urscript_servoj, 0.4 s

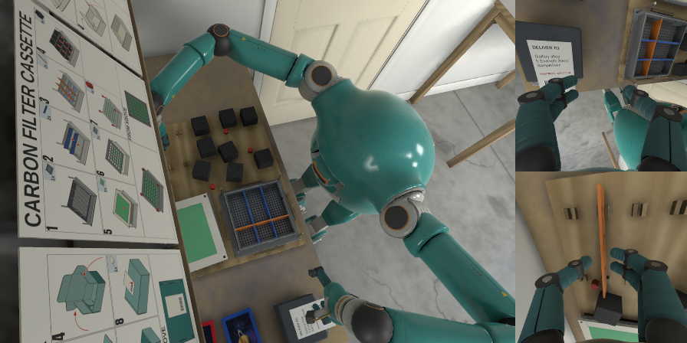R joints 106 74 -76 83 -90 79 42, 624 -322 55, 17 -2 -99, -98 13 -17, 26, tips 0 -22 146, 12 21 146, -12 21 147. L joints 63 120 -22 123 -45 77 -64, 367 297 186, -1 -33 -94, -14 -94 33, 67, tips 0 43 145, 12 -42 147, -12 -42 147. Torso joints 372. Base. Camera 608 233 1004, -27 -33 -91, -90 42 11
servoj([1.8546, 1.2896, -1.3230, 1.4547, -1.5655, 1.3764, 0.7354]) # right
rq_move(202) # right
set_thumb([0.000, -0.022, 0.146]) # right
set_index([0.012, 0.021, 0.146]) # right
set_middle([-0.012, 0.021, 0.147]) # right
servoj([1.1019, 2.0870, -0.3890, 2.1388, -0.7826, 1.3505, -1.1190]) # left
rq_move(119) # left
set_thumb([0.000, 0.043, 0.145]) # left
set_index([0.012, -0.042, 0.147]) # left
set_middle([-0.012, -0.042, 0.147]) # left
set_torso([0.372])
set_base([0.000, 0.000, 0.0000])

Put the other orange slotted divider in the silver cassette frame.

servoj([1.8655, 1.1783, -1.3332, 1.2351, -1.4747, 1.5013, 0.6113]) # right
set_thumb([0.000, 0.042, 0.146]) # left
set_base([0.000, 0.000, 0.0001])
